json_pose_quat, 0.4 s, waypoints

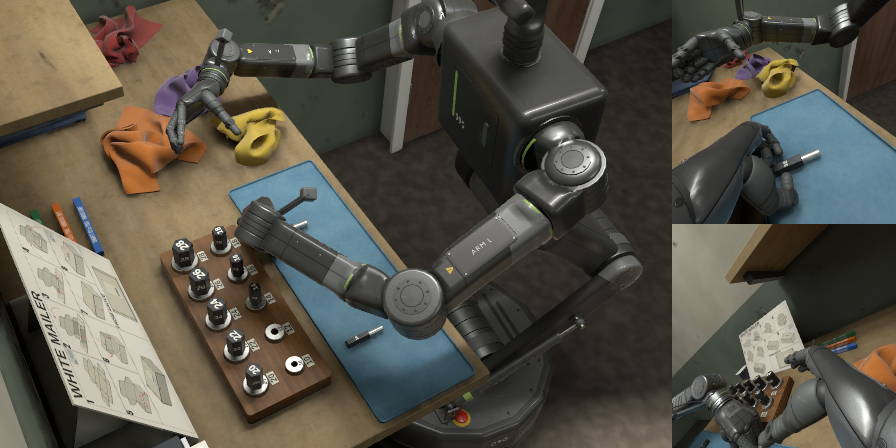R 521 -257 146, -5 97 -23, 99 9 14, 96, tips 15 -12 123, 21 106 124, 4 106 125, -13 107 122, -28 104 102. L 436 -80 11, -37 -4 -93, -11 99 0, 15, tips 17 -26 106, 17 -68 107, 6 -44 74, -10 -40 66, -21 -39 59. Base. Camera 752 881 1227, -27 -59 -76, -92 38 3
{"right": {"position": [0.521, -0.257, 0.146], "rotation": [0.420, -0.496, -0.606, -0.459], "gripper": 0.096, "thumb": [0.015, -0.012, 0.123], "index": [0.021, 0.106, 0.124], "middle": [0.004, 0.106, 0.125], "ring": [-0.013, 0.107, 0.122], "little": [-0.028, 0.104, 0.102]}, "left": {"position": [0.436, -0.080, 0.011], "rotation": [0.189, 0.053, -0.980, 0.010], "gripper": 0.015, "thumb": [0.017, -0.026, 0.106], "index": [0.017, -0.068, 0.107], "middle": [0.006, -0.044, 0.074], "ring": [-0.010, -0.040, 0.066], "little": [-0.021, -0.039, 0.059]}, "base": [0.000, 0.000, 0.000]}

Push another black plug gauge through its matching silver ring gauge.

{"left": {"position": [0.436, -0.079, 0.005], "rotation": [0.190, 0.053, -0.980, 0.009], "gripper": 0.010, "thumb": [0.017, -0.031, 0.105], "index": [0.018, -0.063, 0.106], "middle": [0.006, -0.044, 0.071], "ring": [-0.010, -0.041, 0.064], "little": [-0.021, -0.039, 0.058]}}
